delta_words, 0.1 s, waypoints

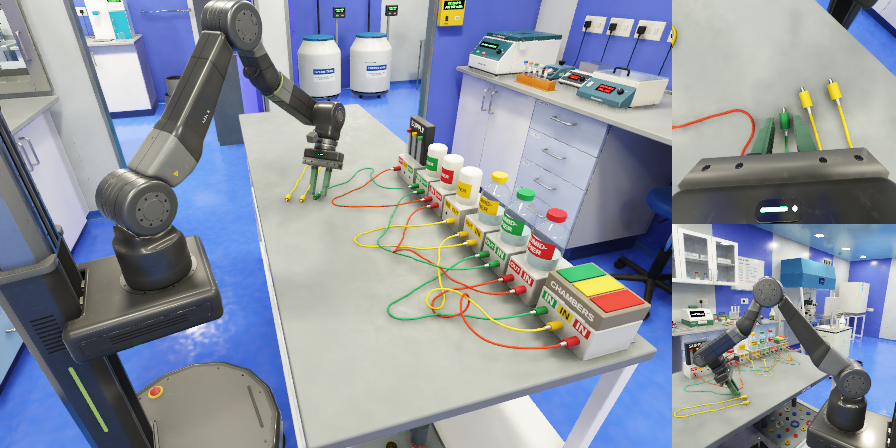R -61 526 1028, -17 88 -44, -93 0 37, 27. Base. Camera 547, -1 53 85, 100 2 0

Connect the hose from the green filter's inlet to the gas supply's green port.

R down 4 cw 1 B500500500
